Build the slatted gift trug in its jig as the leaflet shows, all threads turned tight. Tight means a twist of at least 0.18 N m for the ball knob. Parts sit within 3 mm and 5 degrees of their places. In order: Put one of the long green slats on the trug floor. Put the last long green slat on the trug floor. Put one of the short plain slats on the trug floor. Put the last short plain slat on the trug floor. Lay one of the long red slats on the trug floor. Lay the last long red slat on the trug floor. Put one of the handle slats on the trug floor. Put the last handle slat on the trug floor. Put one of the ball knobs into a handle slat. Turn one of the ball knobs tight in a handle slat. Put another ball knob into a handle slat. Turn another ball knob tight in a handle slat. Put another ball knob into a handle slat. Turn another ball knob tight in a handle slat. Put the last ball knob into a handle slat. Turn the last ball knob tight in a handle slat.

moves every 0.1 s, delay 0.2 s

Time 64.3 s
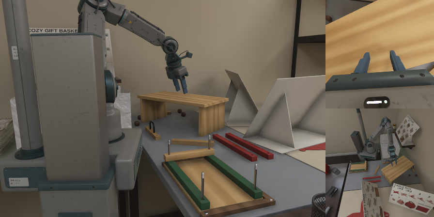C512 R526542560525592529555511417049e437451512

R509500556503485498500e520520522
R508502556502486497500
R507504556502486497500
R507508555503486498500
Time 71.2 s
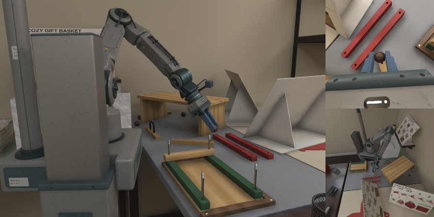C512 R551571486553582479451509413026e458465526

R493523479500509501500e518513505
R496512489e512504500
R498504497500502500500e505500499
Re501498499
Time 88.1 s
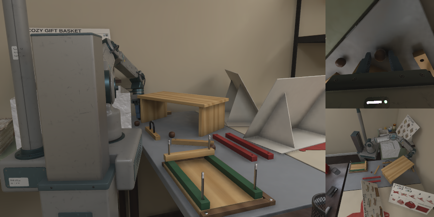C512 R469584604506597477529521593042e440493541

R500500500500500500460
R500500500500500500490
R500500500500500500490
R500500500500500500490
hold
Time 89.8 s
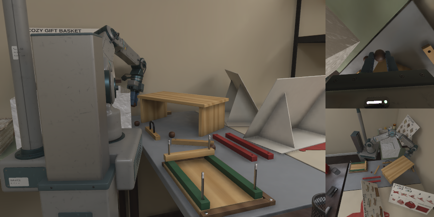C512 R460562596484595473538532587027e441480536

R501475455497515503500
R512489451498516500500
R521501451498517497500
R526508451498517495500
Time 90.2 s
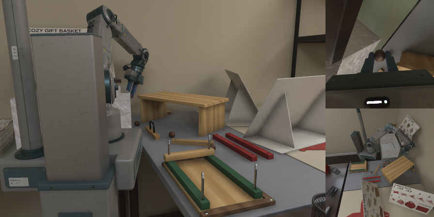C512 R458549580471592474552538577027e441462524

R528511452498517494500
R529512453498516494500
R529512453498516495500
R529512454499517495500
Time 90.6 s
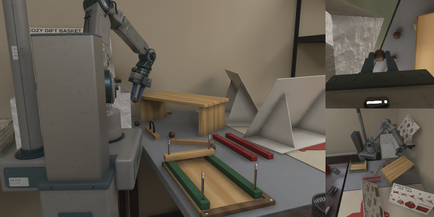C512 R468553560471594479572535560027e442451513

R528512453499517495500
R528513453498516495500e505493490
R529513454498516495500
R528513455498516494500
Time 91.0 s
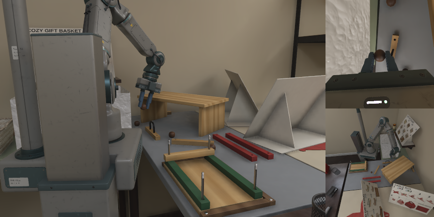C512 R480558540473595485586531541027e445446506

R528513454498516494500
R527514454498516495500
R528515455499516495500
R528517455498516495500
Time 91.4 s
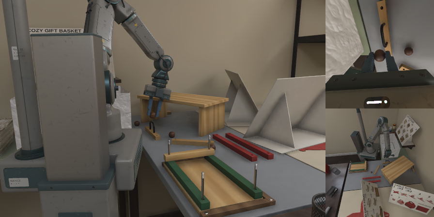C512 R491564521477597488595525519027e449444503

R527518454498516495500
R527520455498516495500
R527521456498516495500
R525523459498515495500
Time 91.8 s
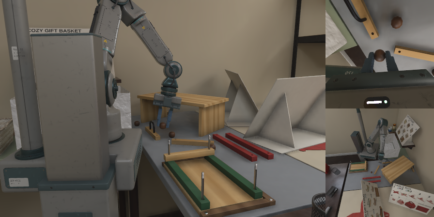C512 R502571502481598491598519495027e457445505

R522524464498513496500
R518521472498510496500
R513517480498507497500
R507509490499504498500
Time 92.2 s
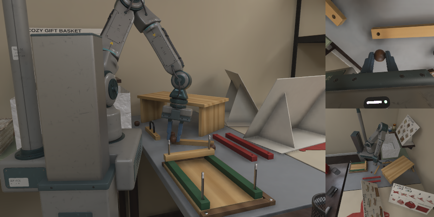C512 R512581486485598492596513475027e472450508

R502503497
hold
hold
R500501500
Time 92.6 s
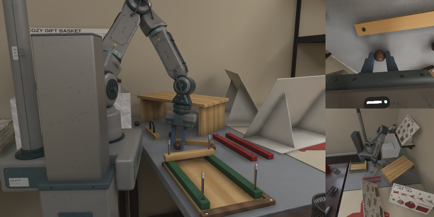C512 R515584482487599491595510470027e479454509

R500503500
hold
hold
R500501500500500500518
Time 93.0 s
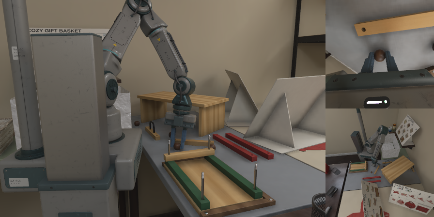C512 R515585482487599491595510470027e479454509

hold
hold
hold
R500498502500499500500
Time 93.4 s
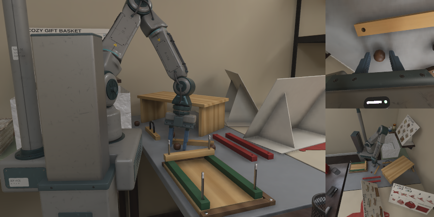C512 R515585482487599491595510470045e479454509

R500493508500496499500
R500487516500492498500
R496483522500489498500
R492481528500487498500
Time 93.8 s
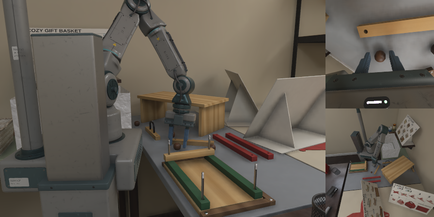C512 R515584484488599491596509473045e477453509

R487478536501485498500
R482475543501482498500
R479474546501481498500
R478475547501481498500
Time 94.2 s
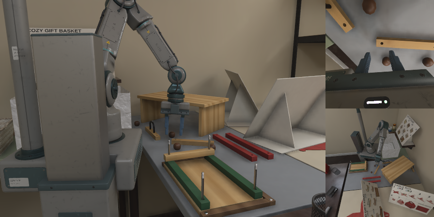C512 R511575497493599489600506493045e464448508

R479475547501481498500
R478475547501481499500
R477475548501481499500
R478475548501482499500
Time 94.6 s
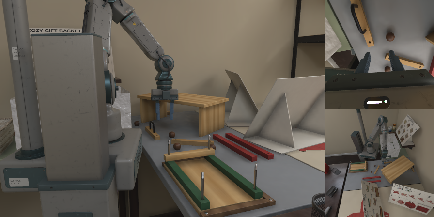C512 R502564517499599489598503521045e447443502

R478476547501482499500
R478476547501481499500
R478477548501481499500
R478478550501481499500
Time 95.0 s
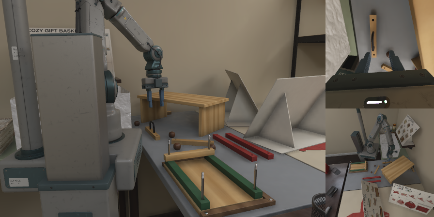C512 R493554536503600491589501546045e438442498

R479482551500481499500
R481486553500481499500
R483491554500481500500
R484495556500481501500
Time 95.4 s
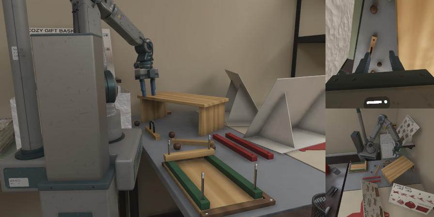C512 R484545557507599493573500568045e433443500

R484499556499480501500
R484501556499480501500
R484502556500481501500
R486503556500481501500
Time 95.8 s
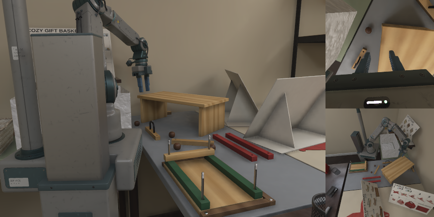C512 R478543580509599494551501586045e433451511

R488508556500479501500
R491516554501478501500
R498529547503477500500
R505540539505476498500e508535524
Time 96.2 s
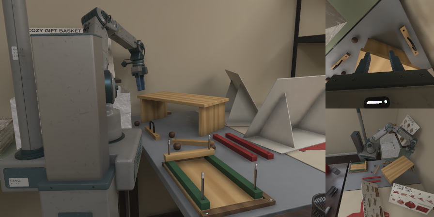C512 R472545603509600496524502597045e436464524

R508547532506476496500
R508549526507477495500
R506544520507479493500
R504536513507483492500
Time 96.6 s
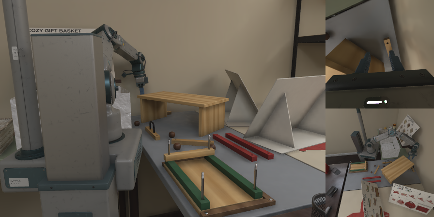C512 R474562619512599505491496600045e440479535

R500521507505490495500
R500507502
hold
hold
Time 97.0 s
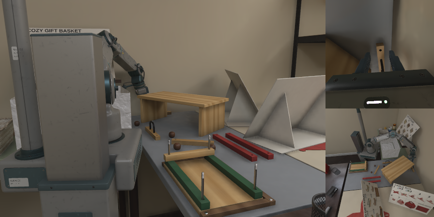C512 R475574624518597515471491595045e439485537

R501511503502499500493
R503521505504499500500
R504526505504499500500
R504522503
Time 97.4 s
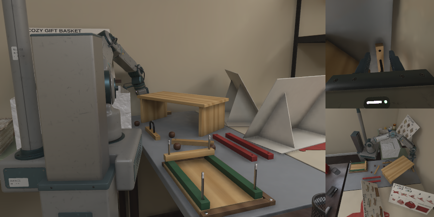C512 R475577625518597517470489595038e439485538

R502514501
hold
hold
R500499500500500500462
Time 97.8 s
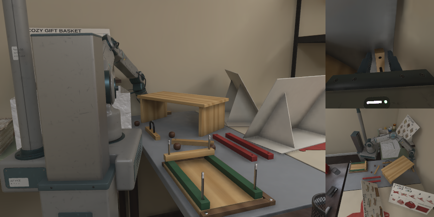C512 R476585626518596520470486594038e440489539

hold
hold
hold
hold
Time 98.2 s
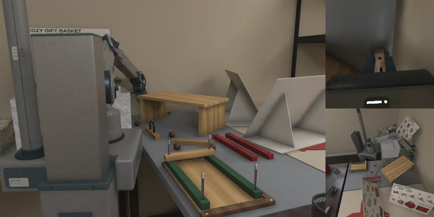C512 R476584626518596520469486594022e440490539

hold
R502485501502498499500
R503469502503496497500
R503459502504496496500
R503459501503496496500
R505455501504495495500
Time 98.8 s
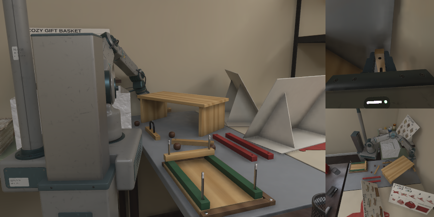C512 R477579626519595523467484593022e440485538

R507450497506495495500
R507447489507498494500
R509449481506501493500
R512458469504506495500
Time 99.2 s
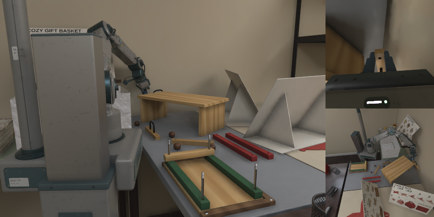C512 R479560626523592530459481589022e438474531

R517469457502511497500
R521481448500515499500
R522490445499516500500
R523496444499517500500
